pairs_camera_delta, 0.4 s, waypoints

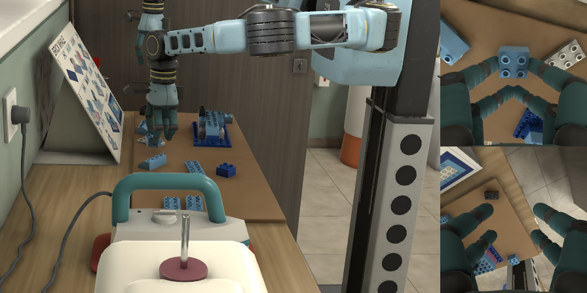R -198 -252 1827, -6 95 32, 34 -28 90, 44, tips 19 -30 131, 19 30 131, -19 30 131, -19 -30 131. L -141 -24 1505, -7 95 32, -34 -32 88, 25, tips 18 20 130, 19 -21 131, -19 -6 126, -19 4 125. Base. Camera 506, 6 -95 -31

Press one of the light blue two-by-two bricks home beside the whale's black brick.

R: position x=+0 y=+0 z=+0 grip=+1 thumb thumb_x=+0 thumb_y=+0 thumb_z=+0 index index_x=+0 index_y=+0 index_z=+0 middle middle_x=+0 middle_y=+0 middle_z=+0 ring ring_x=+0 ring_y=+0 ring_z=+0 | L: position x=+85 y=-103 z=+84 rotation rx=-0.6 ry=+9.0 rz=+2.5 grip=-15 thumb thumb_x=+0 thumb_y=-27 thumb_z=-12 index index_x=+0 index_y=+41 index_z=-24 middle middle_x=+0 middle_y=+23 middle_z=-14 ring ring_x=+0 ring_y=-22 ring_z=-14 | base forward=+0 left=+0 turn_left=+0.0
